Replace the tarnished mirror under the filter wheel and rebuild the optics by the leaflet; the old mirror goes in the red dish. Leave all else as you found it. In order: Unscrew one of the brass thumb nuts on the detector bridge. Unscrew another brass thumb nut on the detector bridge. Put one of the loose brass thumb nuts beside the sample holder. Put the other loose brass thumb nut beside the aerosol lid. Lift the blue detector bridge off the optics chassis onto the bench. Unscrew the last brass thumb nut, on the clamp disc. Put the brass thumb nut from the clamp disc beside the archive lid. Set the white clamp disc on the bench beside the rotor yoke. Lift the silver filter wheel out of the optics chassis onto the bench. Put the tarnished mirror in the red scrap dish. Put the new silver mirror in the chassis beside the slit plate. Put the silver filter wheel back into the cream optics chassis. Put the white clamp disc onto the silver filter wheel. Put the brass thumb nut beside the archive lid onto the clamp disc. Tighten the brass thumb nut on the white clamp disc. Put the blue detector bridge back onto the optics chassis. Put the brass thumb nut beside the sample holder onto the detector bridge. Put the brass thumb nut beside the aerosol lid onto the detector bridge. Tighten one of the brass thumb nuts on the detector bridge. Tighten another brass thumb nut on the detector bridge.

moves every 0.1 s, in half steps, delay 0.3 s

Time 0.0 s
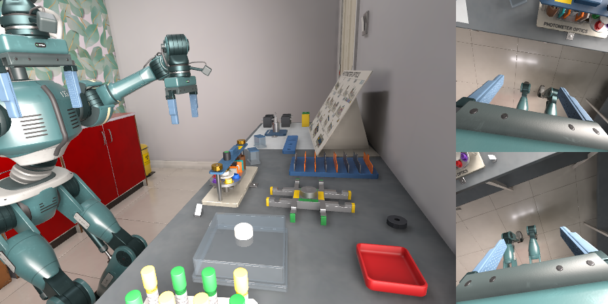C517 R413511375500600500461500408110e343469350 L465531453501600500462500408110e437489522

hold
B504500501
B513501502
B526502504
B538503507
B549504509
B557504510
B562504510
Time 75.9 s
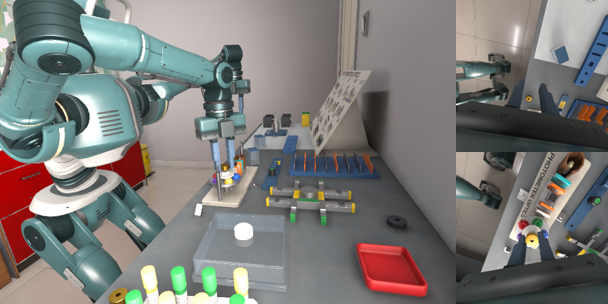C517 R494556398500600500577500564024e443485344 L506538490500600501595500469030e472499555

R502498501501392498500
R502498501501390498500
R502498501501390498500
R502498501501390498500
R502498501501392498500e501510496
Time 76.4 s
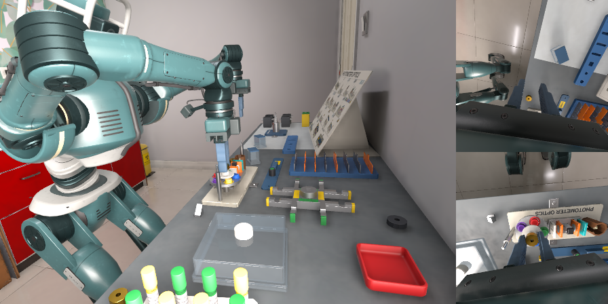C517 R494556398500600500498500600024e444490342 L506538490500600501595500469030e472499555

R502498501501392498500
R502498501501392498500
R501498503501392498500
R501498503501390498500
R501498503501390498500e500510496
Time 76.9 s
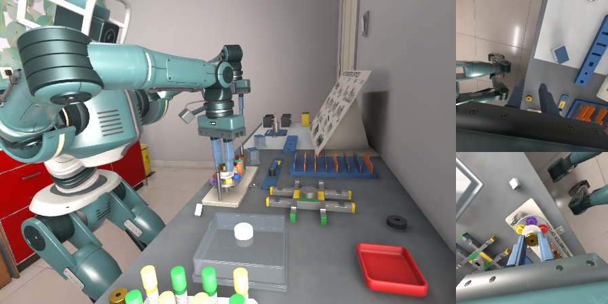C517 R494556398500600500410500543024e445495341 L506538490500600501595500469030e472499555

R501498503501392498500
R501498503501390498500
R501498503503390499500
R501498503503390499500e500510496
R501498503501392498500
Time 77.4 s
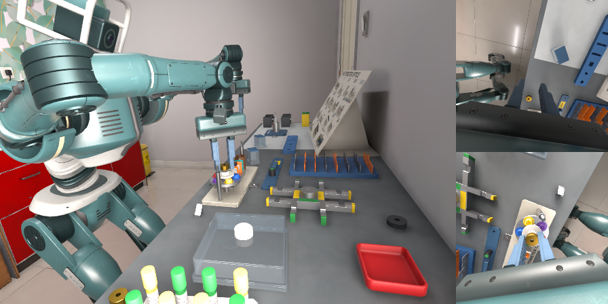C517 R494556398500600499416499446024e446498340 L506538490500600501595500469030e472499555

R501498503501390498500
R501498503501390498500
R502498501501390498500
R502498501501392498500e502506501
R502498501501416498510
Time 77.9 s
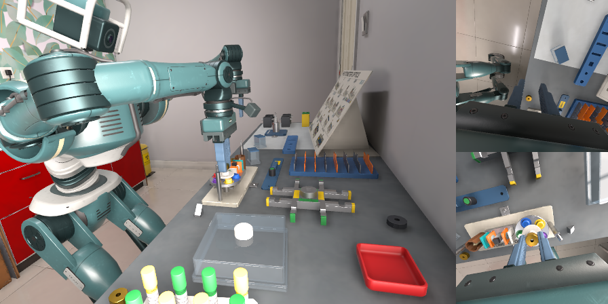C517 R494556398500600500500500400024e447502340 L506538490500600501595500469030e472499555

R502498501500458500509
R500500500500488500500
hold
R498500499500524500500
R500500500502568501500
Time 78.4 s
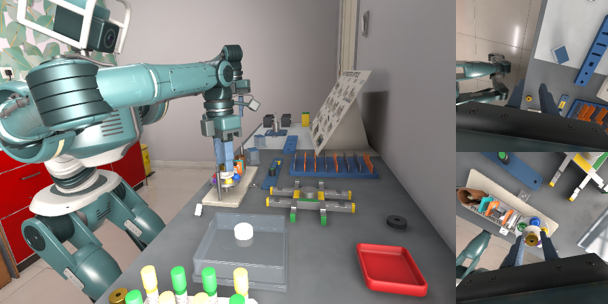C517 R494556398500600500547500412033e447503340 L506538490500600500595500469030e472499555

R500500500502598501500
R500500500500608500500e497486501
R499500502500610500500
R499500502500610500500
R500500500502610501500
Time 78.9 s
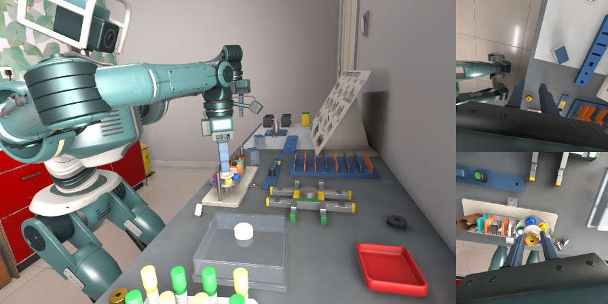C517 R494556398500600500477500403033e446502340 L506538490500600501595500469030e472499555

R500500500502608501500e496484500
R500500500500610500500
R500500500499610502500
R500500500502608501500
R500500500500608500500
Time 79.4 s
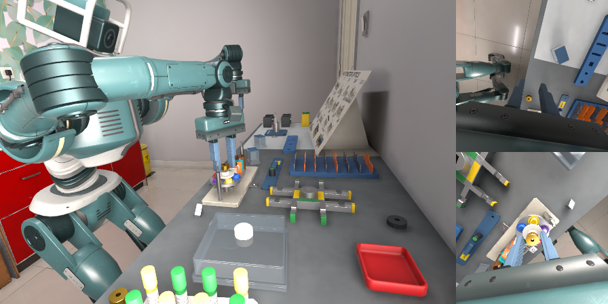C517 R494556398500600500405500467033e446498340 L506538490500600501595500469030e472499555

R498500499500608500500e497482503
R500500500500608500500
R500500500500610500500
R500500500502610501500
R500498500502608501500e494480504
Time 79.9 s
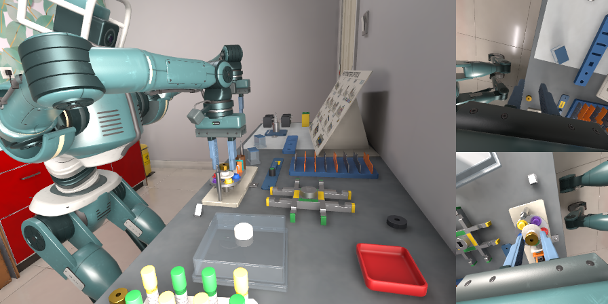C517 R494556398500600500421500562033e445494341 L506538490500600501595500469030e472499555

R501500498500610500500
R500500500500610500500
R500500500500608500500
R500500500499610502500
R500500500499610502500
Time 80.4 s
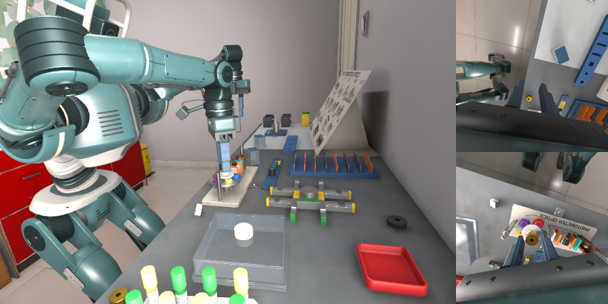C517 R494556398501600500510500599033e444490342 L506538490500600501595500469030e472499555

R500500500500610500500e496476511
R500500500500610500500
R500500500500608500500
R500500500502608501500
R499500502502608501500
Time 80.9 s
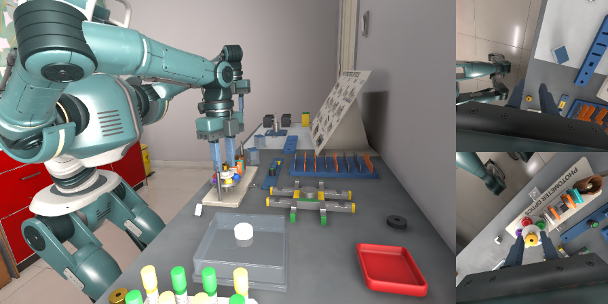C517 R494556398500600500584500554033e443484345 L505538490500600501595500469030e472499555

R500500500500610500500
R500500500500586500500e496474516
R500500500500542500500
hold
hold
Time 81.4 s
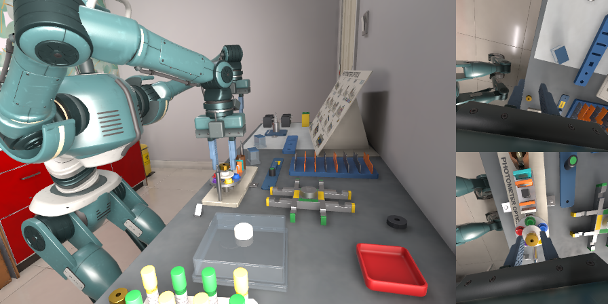C517 R494556398501600500593500464033e442479348 L506538490500600500595500469030e472499555

R500500500500500500500
hold
hold
R500500500500500500467
hold
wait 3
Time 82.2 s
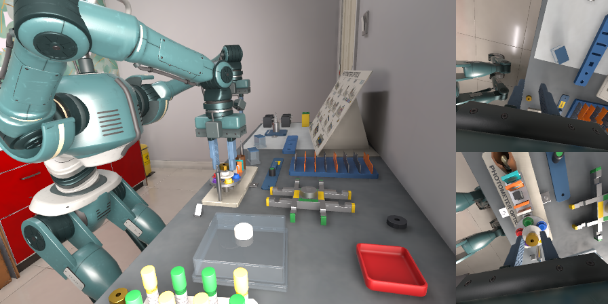C517 R494556398500600500591500459027e442478348 L506538490500600501595500469030e472499555

hold
R500500500500476500500
R500498500500432500500
R500498500500400500500
R500498500500392500500
R500496500500390500500
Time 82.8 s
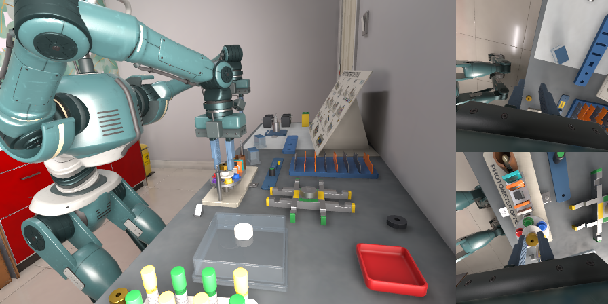C517 R494556398500600500596500471023e442480347 L506538490500600500595500469030e472499555

R500496500501390498500
R502496501501388498500
R502494501501388498500e502514494
R502494501501390498500
R502492501501390498500
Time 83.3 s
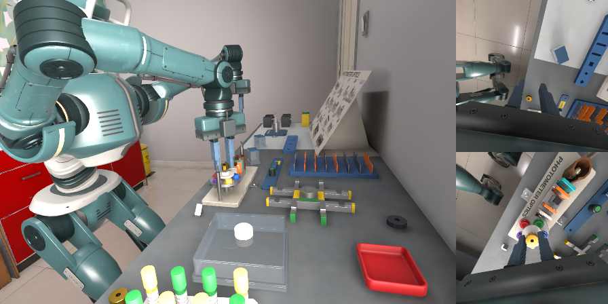C517 R494556398500600500576500565023e444487344 L506538490500600501595500469030e472499555

R502492501501390498500
R502492501501388498500
R502492501501390498500e500512494
R502492501501390498500e501508496
R501492503501388498500e501510496
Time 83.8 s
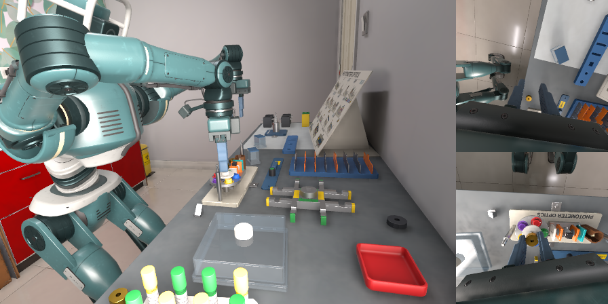C517 R494556398499600500474500597023e445492342 L506538490500600501595500469030e472499555

R501492503501388498500e501512496
R501492503501388498500e501514496
R501492503503390499500e501514496
R501494503500388500500e501512496
R502502501500388500500
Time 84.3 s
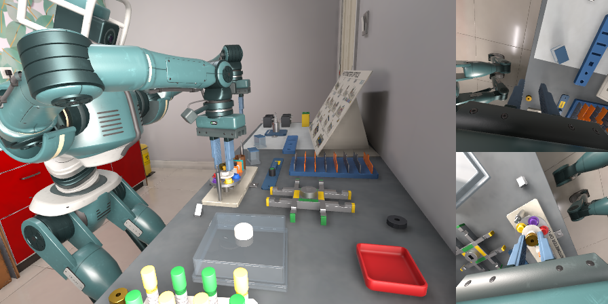C517 R494556398500600499404500529023e445495341 L506538490500600501595500469030e472499555

R499502502500390500500
R499502502500388500500
R499502502500412500500
R500500500500456500500
hold
